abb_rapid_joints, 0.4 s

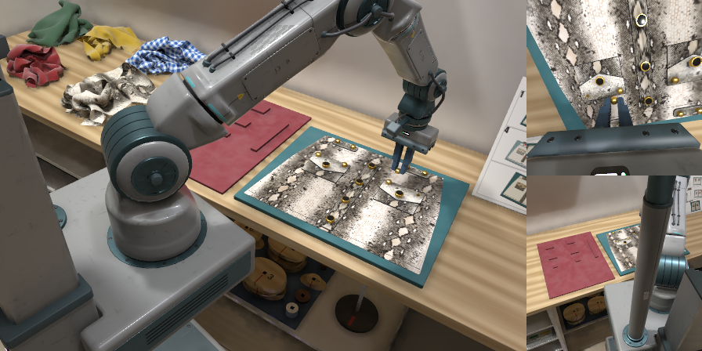R joints 22 53 12 83 -13 45 -10, 640 -146 76, 0 0 -100, -8 100 0, 12. Torso joints 522. Base. Camera -211 -485 712, 58 53 -62, 70 -72 4
MoveAbsJ [21.8,53.4,12.1,82.7,-13.4,45.3,-9.5], vmax, fine, tool0;
g_MoveTo 11.7;
Set_torso [522.1];
Set_base [0.0,0.0,0.0];

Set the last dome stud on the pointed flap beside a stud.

MoveAbsJ [26.9,57.6,13.6,75.2,-15.1,49.0,-20.5], vmax, fine, tool0;
g_MoveTo 0.0;
Set_base [-0.1,0.0,0.0];
